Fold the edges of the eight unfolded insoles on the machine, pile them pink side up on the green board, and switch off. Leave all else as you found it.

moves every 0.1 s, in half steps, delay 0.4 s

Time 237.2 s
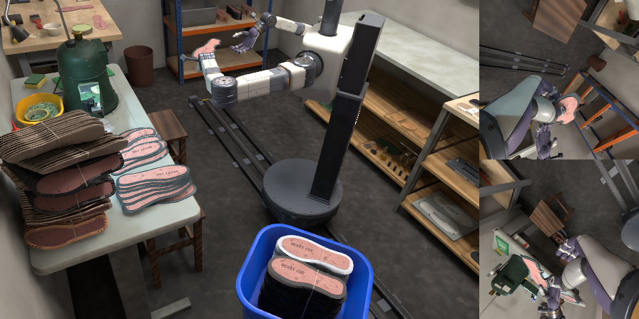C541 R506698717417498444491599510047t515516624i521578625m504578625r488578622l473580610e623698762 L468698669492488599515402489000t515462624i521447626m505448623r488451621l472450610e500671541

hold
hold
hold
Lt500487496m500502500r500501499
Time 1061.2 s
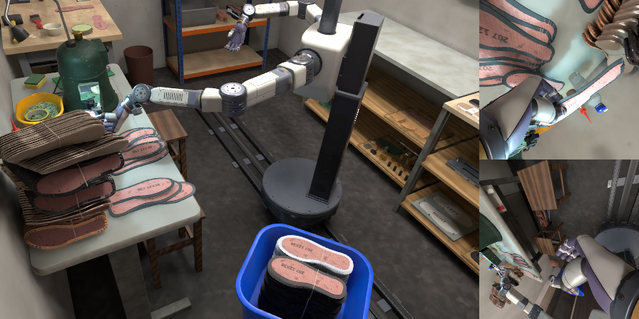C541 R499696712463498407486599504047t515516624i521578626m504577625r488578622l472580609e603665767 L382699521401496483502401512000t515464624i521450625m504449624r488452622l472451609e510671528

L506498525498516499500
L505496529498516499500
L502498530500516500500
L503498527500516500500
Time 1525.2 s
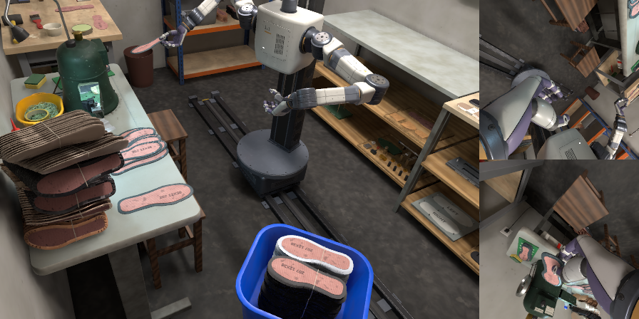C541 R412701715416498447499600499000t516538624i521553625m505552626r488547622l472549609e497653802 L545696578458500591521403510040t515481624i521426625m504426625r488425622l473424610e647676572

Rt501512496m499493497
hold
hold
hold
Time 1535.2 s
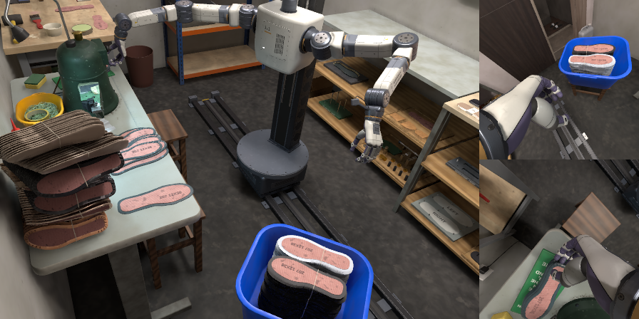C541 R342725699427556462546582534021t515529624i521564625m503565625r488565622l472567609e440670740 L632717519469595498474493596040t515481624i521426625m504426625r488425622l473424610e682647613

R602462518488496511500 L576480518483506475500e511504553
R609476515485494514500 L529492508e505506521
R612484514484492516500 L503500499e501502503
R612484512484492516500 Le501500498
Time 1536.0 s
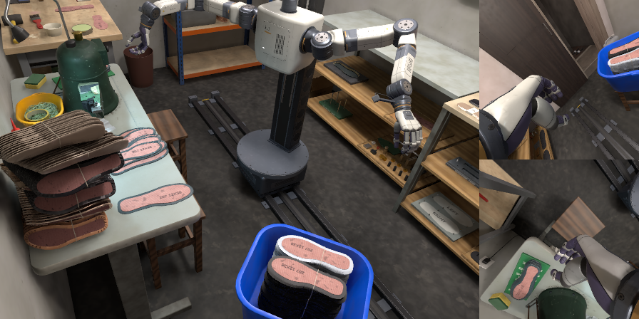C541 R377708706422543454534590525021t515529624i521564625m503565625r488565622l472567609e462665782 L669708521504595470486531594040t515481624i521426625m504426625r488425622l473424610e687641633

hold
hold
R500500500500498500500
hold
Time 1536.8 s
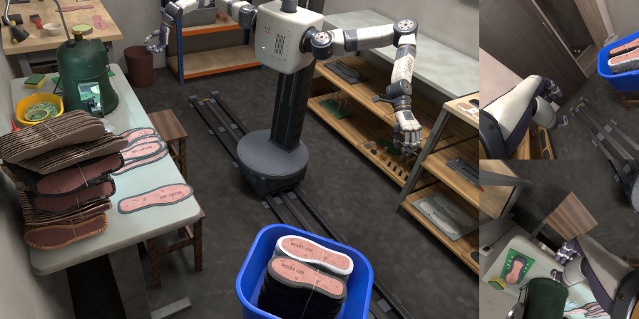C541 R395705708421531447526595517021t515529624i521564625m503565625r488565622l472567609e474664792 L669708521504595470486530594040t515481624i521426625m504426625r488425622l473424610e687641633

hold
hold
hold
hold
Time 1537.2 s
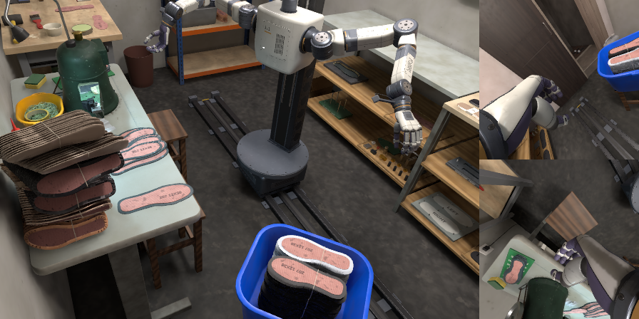C541 R394705708421531447526595517021t515529624i521564625m503565625r488565622l472567609e474664792 L669708521504595470486530594040t515481624i521426625m504426625r488425622l473424610e687641633

hold
hold
hold
hold
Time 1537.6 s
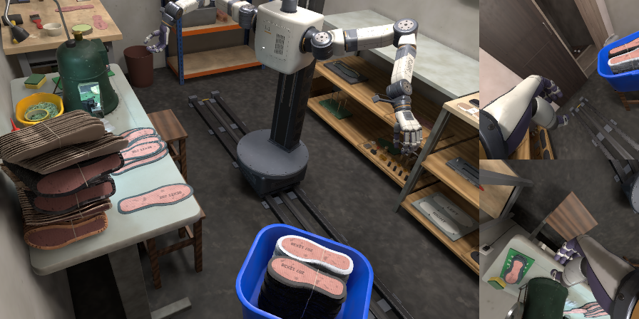C541 R394705708421531447526595517021t515529624i521564625m503565625r488565622l472567609e474664792 L669708521504595470486530594040t515481624i521426625m504426625r488425622l473424610e687641633

hold
hold
hold
hold
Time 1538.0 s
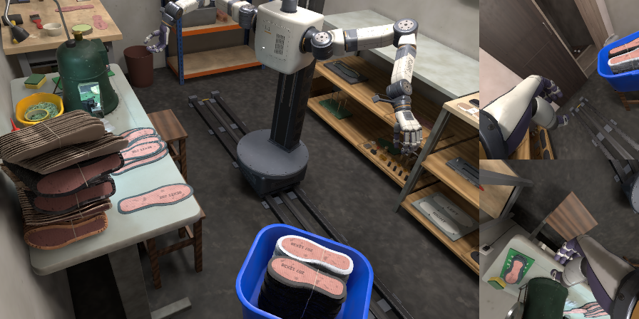C541 R394705708421531447526595517021t515529624i521564625m503565625r488565622l472567609e474664792 L669708521504595470486530594040t515481624i521426625m504426625r488425622l473424610e687641633

hold
B501502495
B502505488
B503508479
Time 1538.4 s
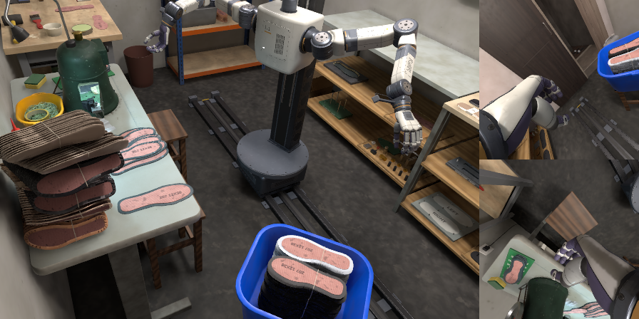C541 R394705708421531447526595517021t515529624i521564625m503565625r488565622l472567609e474664792 L669708521504595470486530594040t515481624i521426625m504426625r488425622l473424610e687641633

B504511472
B504514464
B505517456
B506520449
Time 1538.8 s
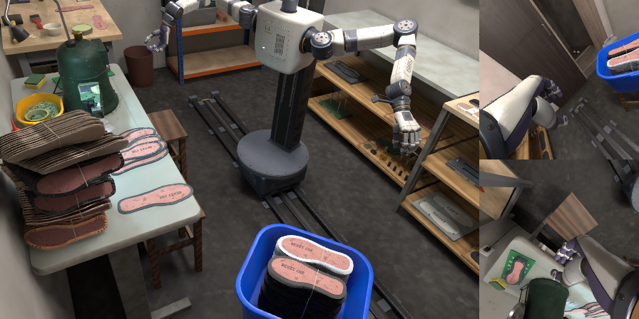C541 R395705711420531449526595517021t515529624i521564625m503565625r488565622l472567609e478664793 L665708518504595470488531594040t515481624i521426625m504426625r488425622l473424610e685641628

B505524442
B504528436
L502500501498500499500 B504530431
B504533426
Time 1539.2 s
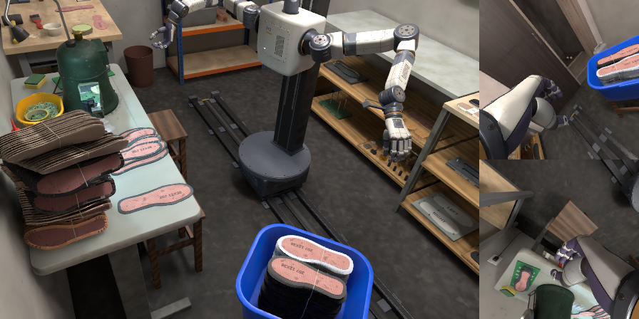C541 R400705723415531457527595514021t515529624i521564625m503565625r488565622l472567609e489664797 L651708505501595470497530595040t515481624i521426625m504426625r488425622l473424610e682641615

B502536422
L501502498 B499538420
B496539418
B494540416
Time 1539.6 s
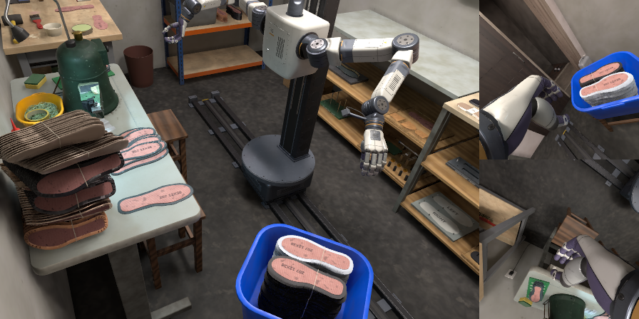C541 R417705749408531476530595508021t515529624i521564625m503565625r488565622l472567609e524664802 L616708483495595470517531594040t515481624i521426625m504426625r488425622l473424610e668642579

B492540415
B490539414
B488537417
B485535419
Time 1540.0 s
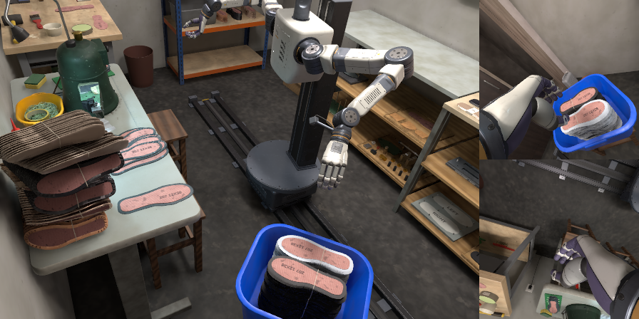C541 R442705770405531495531595502021t515529624i521564625m503565625r488565622l472567609e553664801 L581708468488595471536531588040t515481624i521426625m504426625r488425622l473424610e655642555

B483533420
B483531423
B483528428
B482524433
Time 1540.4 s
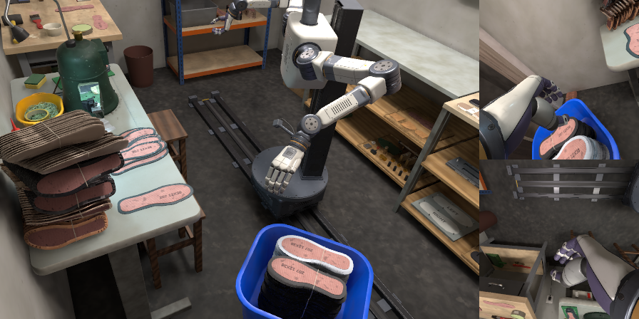C541 R480705789407531519530595494021t515529624i521564625m503565625r488565622l472567609e596664791 L540708462482595475557531576040t515481624i521426625m504426625r488425622l473424610e633642528

B483520439
L501496503500500500500 B485517444
B486515450
B487512457
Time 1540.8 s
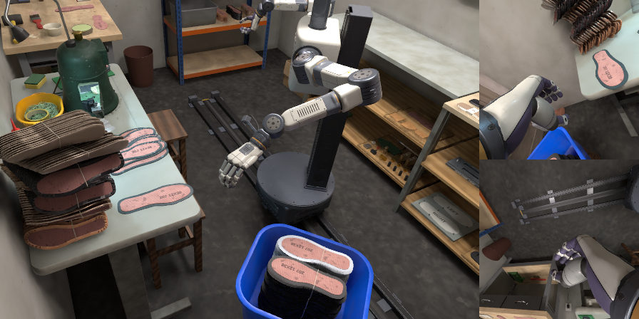C541 R522705799414531540528595487021t515529624i521564625m503565625r488565622l472567609e635664775 L506708467476595480573531561040t515481624i521426625m504426625r488425622l473424610e611642511

B489509466
B492507474
B494505481
B497502489
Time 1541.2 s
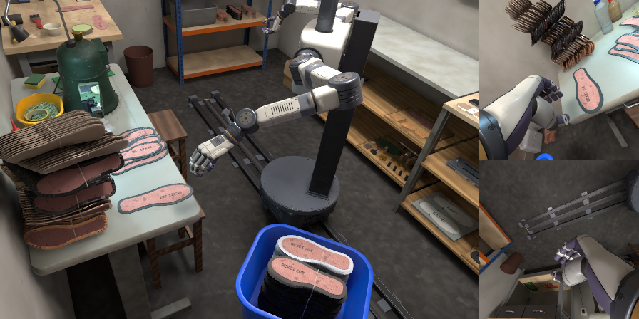C541 R555705802422531554526595483021t515529624i521564625m503565625r488565622l472567609e663664759 L483708478474595484582531548040t515481624i521426625m504426625r488425622l473424610e594642503

hold
hold
hold
hold
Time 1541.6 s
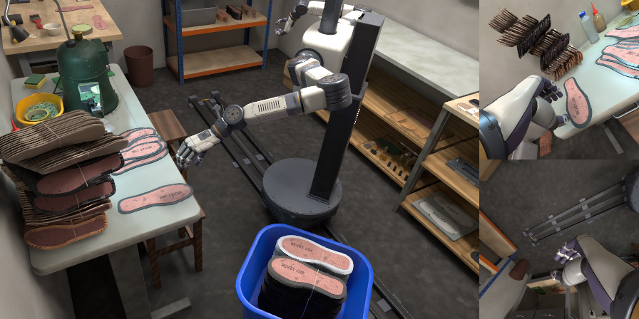C541 R573705802427531560524595480021t515529624i521564625m503565625r488565622l472567609e677664750 L473708486472595487586531541040t515481624i521426625m504426625r488425622l473424610e585642501

hold
hold
hold
hold
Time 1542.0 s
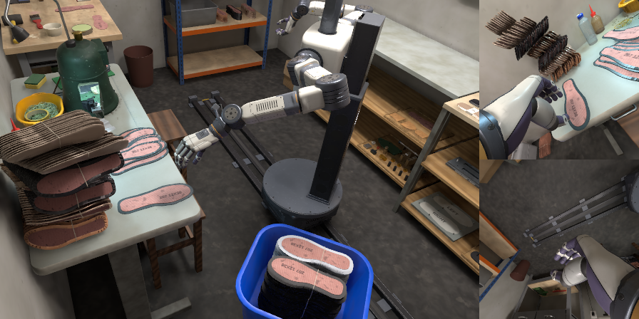C541 R573705802427531561524595480021t515529624i521564625m503565625r488565622l472567609e676664750 L472708486472595487586531540040t515481624i521426625m504426625r488425622l473424610e585642501

hold
hold
hold
hold
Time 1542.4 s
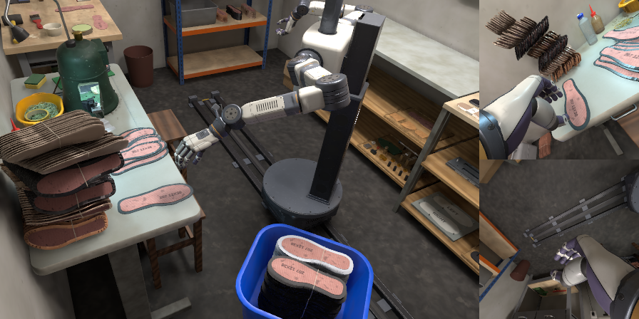C541 R573705802427531561524595480021t515529624i521564625m503565625r488565622l472567609e677664750 L472708486472595487586531541040t515481624i521426625m504426625r488425622l473424610e585642501

hold
hold
Lt503498500i500497500
Lt526485499i501484500m500490502r499496501l500499500
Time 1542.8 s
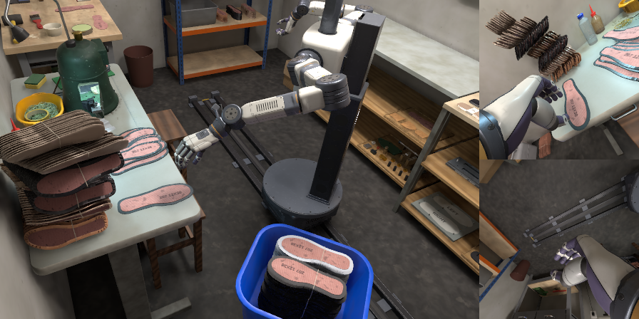C541 R573705802427531561524595480021t515529624i521564625m503565625r488565622l472567609e677664750 L472708486472595487586531541040t515481624i521426625m504426625r488425622l473424610e585642501

Lt548465487i503455491m500468502r498480501l497492499
Lt548446470i504446481m500444493r497461496l493479495
Lt522438457i504455476m501437478r496447484l490466485
Lt494448461i503475481m501461481r497458481l491466480
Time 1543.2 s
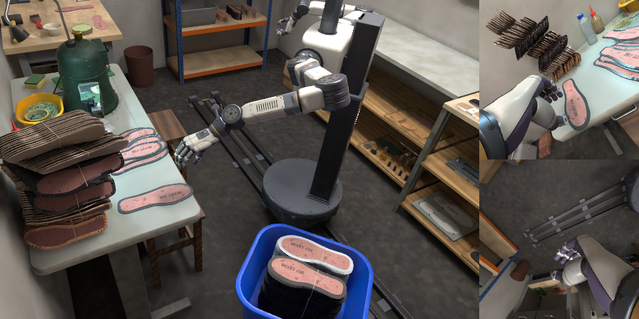C541 R573705802427531561524595480021t515529624i521564625m503565625r488565622l472567609e677664750 L472708486472595487586531541040t515480624i521425625m504426625r488425622l473424610e585642501

Lt486470477i502489490m500484488r498472481l495479486
Lt497491490i501498498m500494494r500492494
Lt497502504i501506506m500517511r501507505l499497497
Lt493511514i502516514m500572517r503545520l502517511
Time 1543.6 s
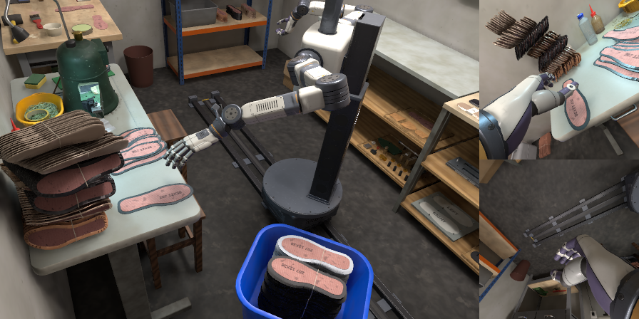C541 R573705802427531561524595480021t515529624i521564625m503565625r488565622l472567609e677664750 L472708486472595487586531541044t572427597i525369609m504368620r484385618l466402604e585642501

Lt483517518i502521516m501604482r506590498l510561511
Lt476518514i501522514m501581445r506589453l516580480
Lm501534443r503551439l513558454
Lt489506502i500508504l508519458
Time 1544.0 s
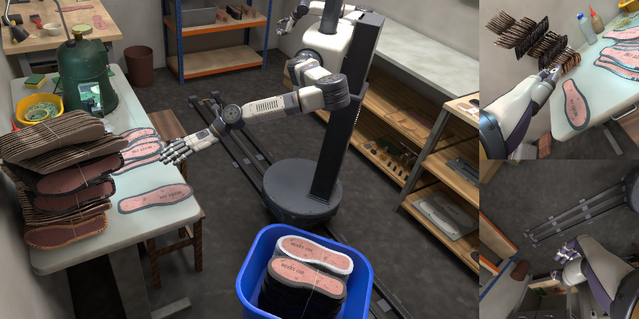C541 R573705802427531561524595480021t515529624i521564625m503565625r488565622l472567609e677664750 L472708486472595487586531540023t560401578i527363603m504363616r483367608l461381590e585642501

Lt497503500i500504502m500500491l503501483
Lt499502500r500500496l501499495
Ll501500497
L497508497r500500499l500500498
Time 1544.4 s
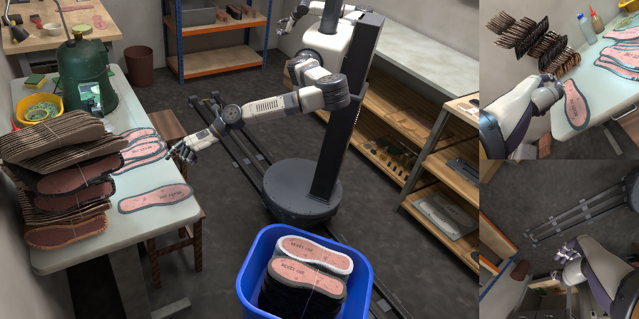C541 R573705802427531561524595480021t515529624i521564625m503565625r488565622l472567609e677664750 L472708486472595487586531541000t535419595i529387620m505460569r490463566l477464566e585642501

L488542481502504501500l500500498
L478576465504506501500
L473596455506508502500
L473596455506508502500
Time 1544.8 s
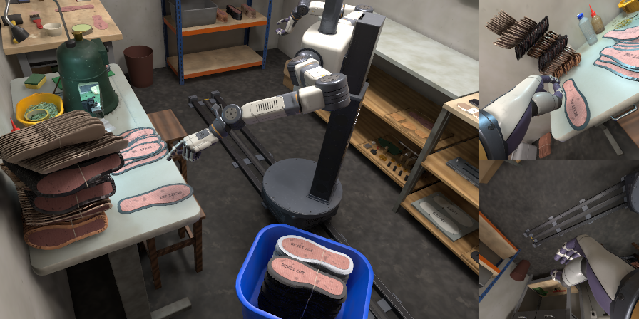C541 R573705802427531561524595480021t515529624i521564625m503565625r488565622l472567609e677664750 L472708486472595487586531541000t533421594i529390621m505460564r490463559l478463556e585642501

L476590460505508504500
L479578469
L483566481
L487552489500502500500
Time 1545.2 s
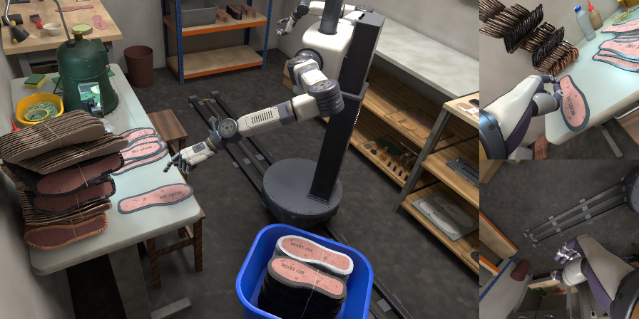C541 R573705802427531561524595480021t515529624i521564625m503565625r488565622l472567609e677664750 L469720481471595490587530538000t533422595i529390621m505460564r490463559l478463554e580648499

L493528495
hold
hold
hold
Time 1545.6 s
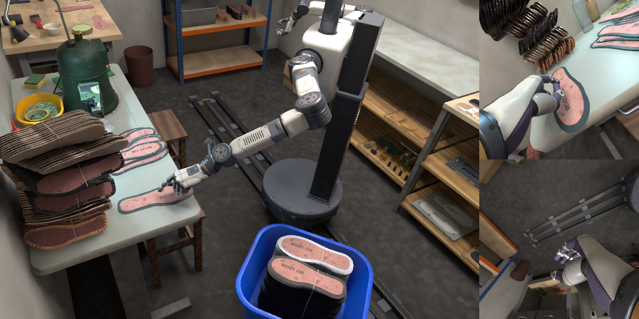C541 R573705802427531561524595480021t515529624i521564625m503565625r488565622l472567609e677664750 L464737474469595494588531536000t533422595i529390621m505460564r490463559l478463554e572659497

L500500500
hold
hold
hold
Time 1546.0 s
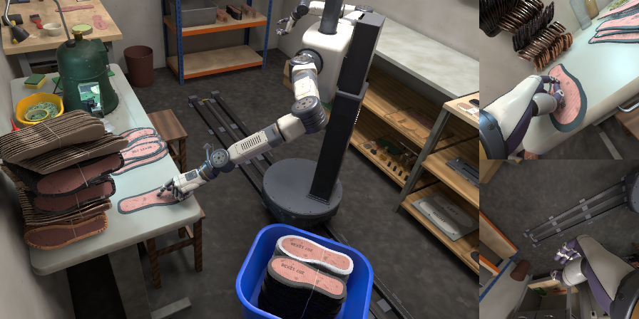C541 R573705802427531561524595480021t515529624i521564625m503565625r488565622l472567609e677664750 L463740474469595494589531535000t533422595i529390621m505460564r490462559l478463554e570661497

hold
L500504500
L500508500
L500508500
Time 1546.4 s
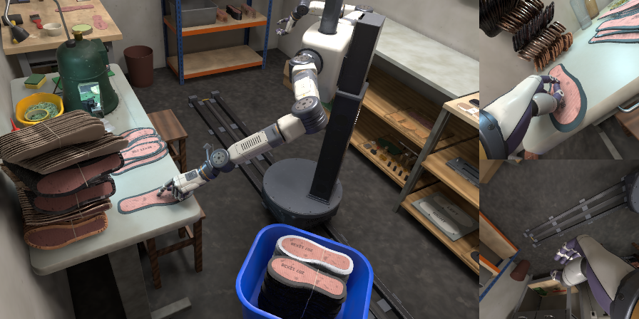C541 R573705802427531561524595480021t515529624i521564625m503565625r488565622l472567609e677664750 L463740474469595494588531535000t533422595i529390621m505460564r490463559l478463554e570662497

L500508500
L501510498
L500500500
Li500503501
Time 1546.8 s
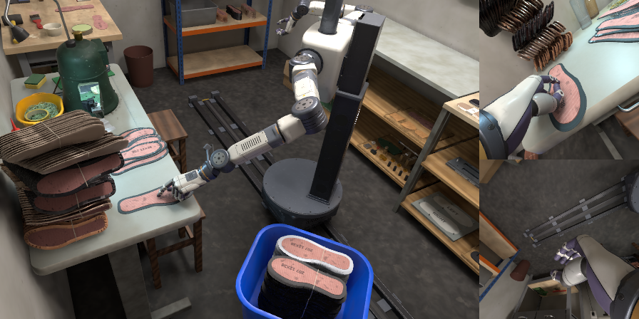C541 R573705802427531561524595480021t515529624i521564625m503565625r488565622l472567609e677664750 L463741474469595494588531535000t533422595i529390621m505460564r490463559l478463554e570662497

hold
hold
Li500502501
hold
